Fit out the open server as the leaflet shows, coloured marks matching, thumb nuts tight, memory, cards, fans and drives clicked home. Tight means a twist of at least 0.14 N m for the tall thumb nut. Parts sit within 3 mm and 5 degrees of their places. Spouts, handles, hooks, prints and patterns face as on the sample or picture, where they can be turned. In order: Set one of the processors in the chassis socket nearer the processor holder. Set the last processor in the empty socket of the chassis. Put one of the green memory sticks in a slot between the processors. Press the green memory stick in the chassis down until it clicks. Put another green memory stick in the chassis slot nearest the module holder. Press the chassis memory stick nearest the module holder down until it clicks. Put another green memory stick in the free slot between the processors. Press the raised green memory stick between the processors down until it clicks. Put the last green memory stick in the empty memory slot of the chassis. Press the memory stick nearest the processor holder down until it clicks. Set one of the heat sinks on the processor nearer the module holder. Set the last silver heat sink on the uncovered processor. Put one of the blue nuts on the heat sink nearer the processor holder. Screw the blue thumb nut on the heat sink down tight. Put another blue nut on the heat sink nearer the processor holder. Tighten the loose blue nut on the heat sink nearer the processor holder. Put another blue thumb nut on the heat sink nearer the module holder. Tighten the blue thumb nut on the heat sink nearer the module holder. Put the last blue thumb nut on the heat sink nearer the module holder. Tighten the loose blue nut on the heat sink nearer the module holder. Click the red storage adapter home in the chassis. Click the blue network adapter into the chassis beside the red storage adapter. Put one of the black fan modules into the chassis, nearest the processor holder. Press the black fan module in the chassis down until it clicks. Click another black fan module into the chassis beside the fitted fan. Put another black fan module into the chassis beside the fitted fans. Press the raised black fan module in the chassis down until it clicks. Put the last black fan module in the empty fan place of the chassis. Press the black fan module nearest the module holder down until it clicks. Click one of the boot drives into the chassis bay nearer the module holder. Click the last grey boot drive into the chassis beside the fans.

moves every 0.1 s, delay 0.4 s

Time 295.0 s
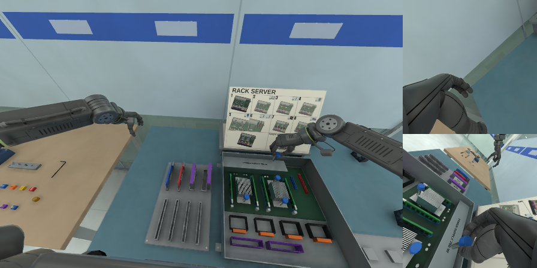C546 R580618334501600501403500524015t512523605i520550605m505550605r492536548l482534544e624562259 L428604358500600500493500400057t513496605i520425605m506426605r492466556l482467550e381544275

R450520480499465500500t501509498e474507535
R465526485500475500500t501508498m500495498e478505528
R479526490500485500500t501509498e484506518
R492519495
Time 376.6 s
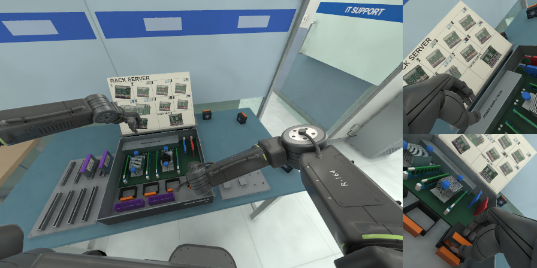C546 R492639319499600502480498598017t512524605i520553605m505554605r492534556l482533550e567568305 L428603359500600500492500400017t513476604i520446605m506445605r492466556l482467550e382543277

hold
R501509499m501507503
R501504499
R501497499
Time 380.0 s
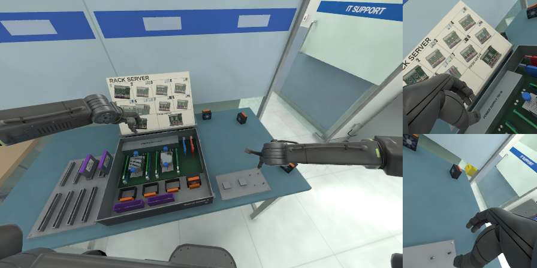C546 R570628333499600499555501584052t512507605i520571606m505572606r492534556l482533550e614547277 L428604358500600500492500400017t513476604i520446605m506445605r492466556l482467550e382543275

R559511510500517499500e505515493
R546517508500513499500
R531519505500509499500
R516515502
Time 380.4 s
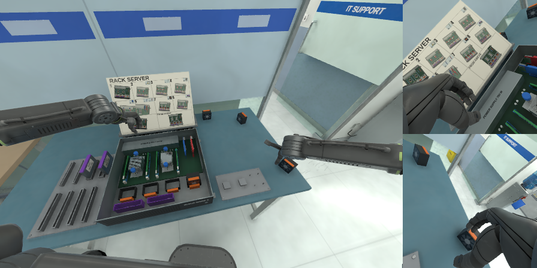C546 R593629337499600500572501569052t512507605i520571606m505572606r492534556l482533550e619547270 L428604358500600500492500400017t513476604i520446605m506445605r492466556l482467550e382543275

R506507500501502499500
hold
hold
R499500499500500500500
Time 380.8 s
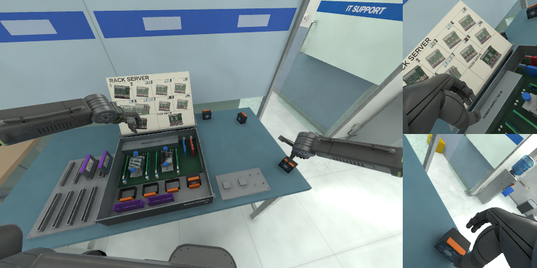C546 R610634341499600499583501556053t512507605i520571606m505572606r492534556l482533550e620552268 L428603358500600500492500400017t513476604i520446605m506445605r492466556l482467550e382543275

hold
hold
hold
R500499499
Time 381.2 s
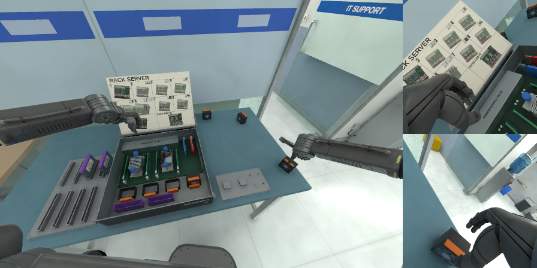C546 R612636341500600500584500554053t512507605i520571606m505572606r492534556l482533550e620553268 L428603358500600500492500400017t513476604i520446605m506445605r492466556l482467550e382543275

hold
R499499499
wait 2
R499506500
R499513500
R500519500
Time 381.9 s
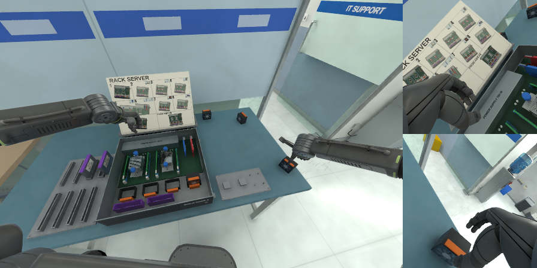C546 R612636341500600500584500554053t512507605i520571606m505572606r492534556l482533550e620553268 L428603358500600500492500400017t513476604i520446605m506445605r492466556l482467550e382543275

R500520500
R500518499
R500514499
R500509498
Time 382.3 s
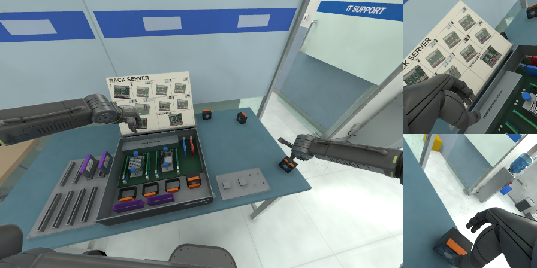C546 R611638341500600500584500554053t512507605i520571606m505572606r492534556l482533550e619554269 L428603358500600500492500400017t513476604i520446605m506445605r492466556l482467550e382543275

R500504499
hold
hold
hold
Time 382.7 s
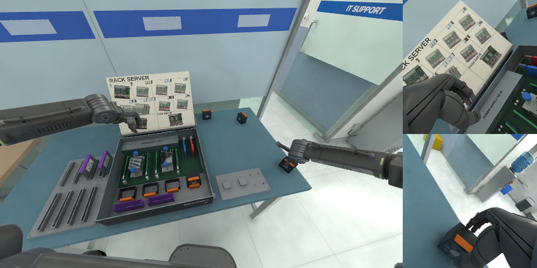C546 R611644341500600500584500554053t512507605i520571606m505572606r492534556l482533550e618557271 L428603358500600500492500400017t513476604i520446605m506445605r492466556l482467550e382543275

Rt500504500i500497500m500495500
R501499499e501504498
Rt500504500i500497500m500495500
Rt500504500i500496500m500494500
R500499499501501500500t500504500i500495500m500494500
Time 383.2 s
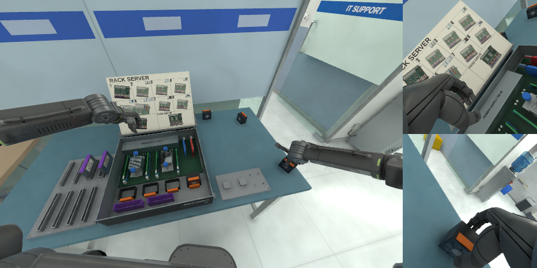C546 R611646341500600500584500554052t512507605i520571606m505571606r492534556l482533550e617558272 L428603358500600500492500400017t513476604i520446605m506445605r492466556l482467550e382543275

Rt500504500i500494500m500494500
Rt500504500i500494500m500500499
Rt500500499i500493499
Rt500501499i500497499m500499499
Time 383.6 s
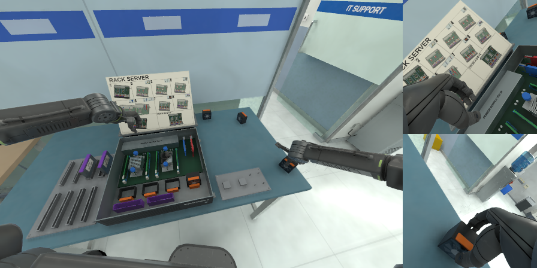C546 R612645341500600500584500554041t513512605i520567606m505564606r492534556l482533550e618558271 L428603358500600500492500400017t513476604i520446605m506445605r492466556l482467550e382542275

Rt501517497i499491498m500490498r500500499l500500499
Rt503535490i498485496m499483495r500500497l500500498
Rt505544481i497478492m499480491l501500498
Rm499480491l501500498
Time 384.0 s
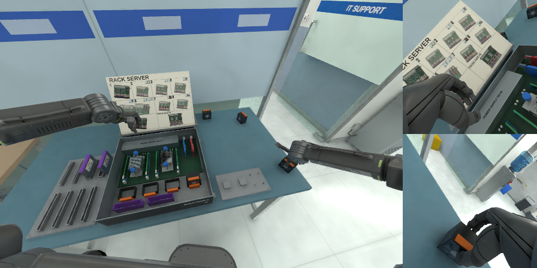C546 R612645341500600501584500554037t512513605i521561606m505563605r492534556l482533550e618558271 L428603358500600500492500400017t513476604i520446605m506445605r492466556l482467550e382542275

Ri497477492m500478491r500495501
hold
Rr500496502
Rr500498502
hold
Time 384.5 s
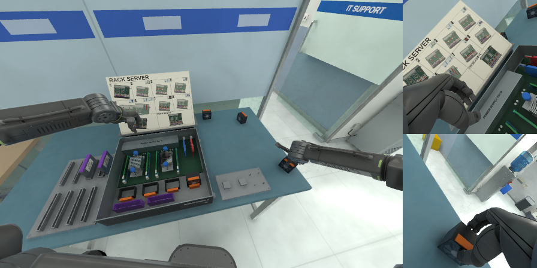C546 R612645341500600500584500554032t512516604i520560605m505560605r492534553l483533548e618558271 L428603358500600500492500400017t513476604i520446605m506445605r492466556l482467550e382542275

Rt506542481
hold
hold
hold
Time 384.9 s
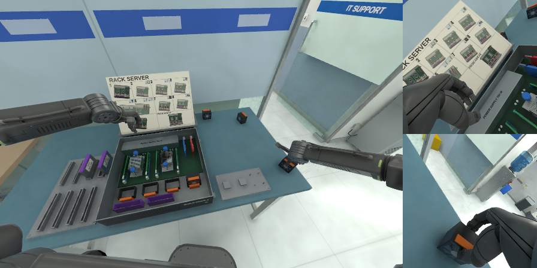C546 R612645341500600500584500554032t512516604i521560605m508561605r492528555l483533547e618558271 L428603358500600500492500400017t513476604i520446605m506445605r492466556l482467550e382542275

hold
R499486499500499500500
R496471498
R487454497500497500500
R476446494500494500500
R461448492500491500500e503480494
R449456490500488500500e499482501
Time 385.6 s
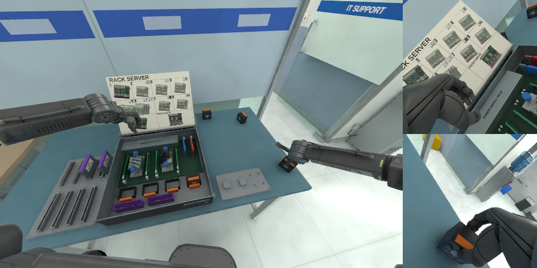C546 R611643341500600500584500554032t512516605i521560605m508561605r492528556l483533547e618558270 L428603358500600500492500400017t513476604i520446605m506445605r492466556l482467550e382542275

R440469489500486500500
R434479488500484500500
R431488488499483500500e486494523
R430494487499483500500e480487530
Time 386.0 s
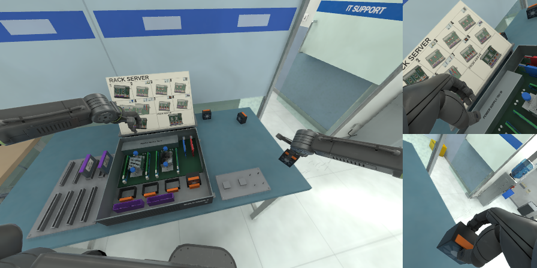C546 R602627340500600501580500560032t512516605i521560605m508561605r492528556l483533547e621552266 L428603358500600500492500400017t513476604i520446605m506445605r492466556l482467550e382543275

R429498487500483500500e473486536
R430499487500483501500e467482538
R429499487500483501500e460480540
R430499486499484501500e455478540
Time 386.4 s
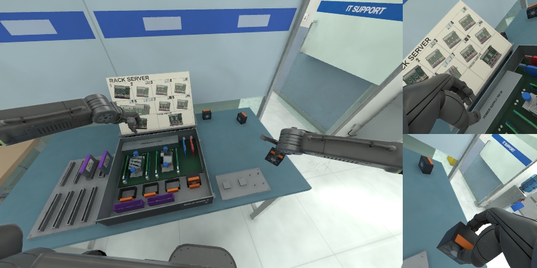C546 R580620336501600501568499574032t512516605i521560605m508561605r492528556l483533547e619549270 L428604358500600500492500400017t513476604i520446605m506445605r492466556l482467550e382543275

R430499486499484500500e449477539
R431499486500484500500e449485535
R431499487500483500500e450497531
R431499487500483501500e454505526
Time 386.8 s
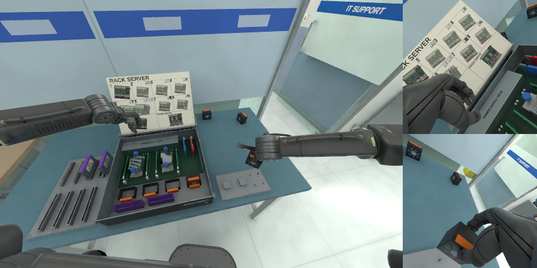C546 R556620332500600501551499586032t512516605i521560605m508561605r492528556l483533547e609543282 L428604358500600500492500400017t513476604i520446605m506445605r492466556l482467550e382543275

R431499487500483501500e451507524
R431500487500483501500e449506521
R431499487500483501500e448505518
R431500487500483501500e448507514
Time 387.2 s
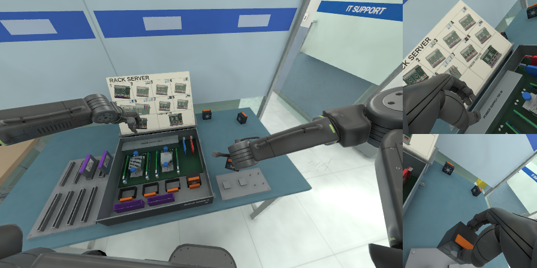C546 R532620327501600501534499594032t512516605i521560605m508561605r492528556l483533547e591538295 L428603358500600500492500400017t513476604i520446605m506445605r492466556l482467550e382543275

R432500487500484501500e446508510
R432503487500484500500e445510507
R432507487500483500500e449520505
R433512488500483501500e457539504
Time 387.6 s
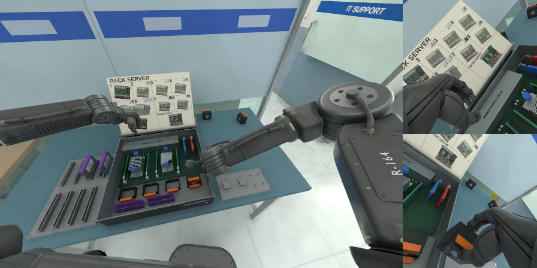C546 R508620323501600500514500599032t512516605i521560605m508560605r492528556l483533547e573540303 L428604358500600500492500400017t513476604i520446605m506445605r492466556l482467550e382543275

R439521489500485501500e466556500 Le502499503
R449531491500488501500e473566496
R467536493501492501500e484561493
R482534496501495501500e492552491
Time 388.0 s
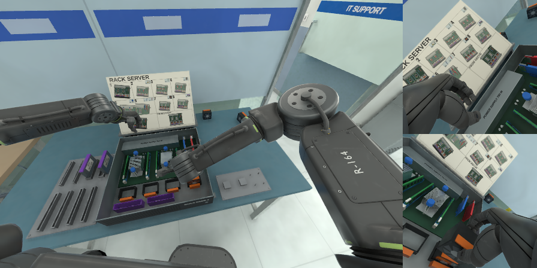C546 R485621319501600500495500600032t512516605i521560605m508560605r492528556l483533547e555542306 L428603358500600500492500400017t513476604i520446605m506445605r492466556l482467550e382542275

R494523498
hold
R502503500
hold
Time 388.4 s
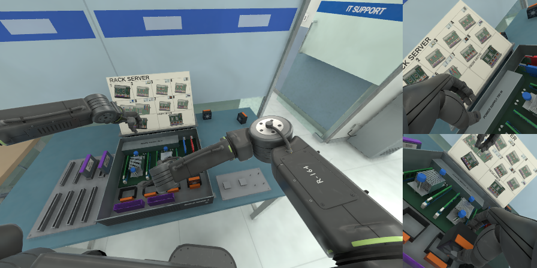C546 R468632316501600500481500598032t512516605i521560605m508560605r492528556l483533547e544562305 L428603358500600500492500400017t513476604i520446605m506445605r492466556l482467550e383543275

hold
hold
hold
R502499499
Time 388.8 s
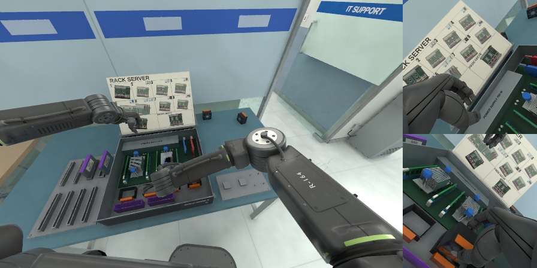C546 R467636316500600500480500598032t512516605i521560605m508560605r492528556l483533547e543570303 L428604358500600500492500400017t513476604i520446605m506445605r492466556l482467550e382543275

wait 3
R502500499
R502501500501502500500
R503503501503504499500e494498500
R502504502504505499500
R502505501
R501505500
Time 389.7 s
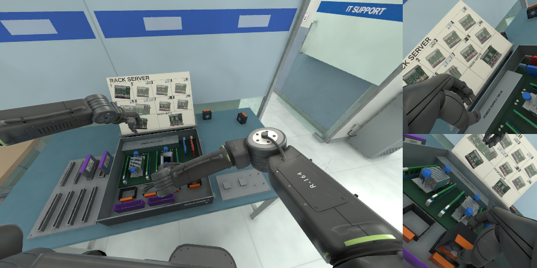C546 R467637316500600501480500598032t512516605i521560605m508560605r492528556l483533547e544570303 L428604358500600500492500400017t513476604i520446605m506445605r492466556l482467550e383543275

R501505499
R501499499
hold
hold
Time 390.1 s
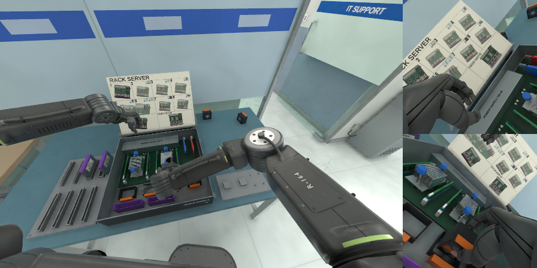C546 R468638317501600504485496599032t512516605i521560605m508560605r492528556l483533547e542570303 L428603358500600500492500400017t513476604i520446605m506445605r492466556l482467550e383543275

hold
hold
hold
hold
